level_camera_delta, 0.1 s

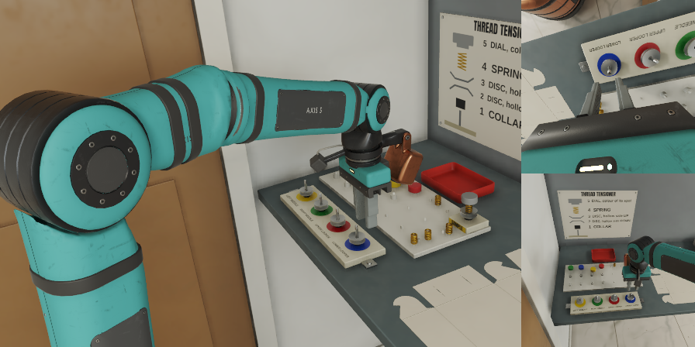R 134 527 847, 0 100 0, -34 0 94, 27. Camera 600, -6 43 90, 99 14 0

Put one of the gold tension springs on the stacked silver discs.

R567499504500500500492
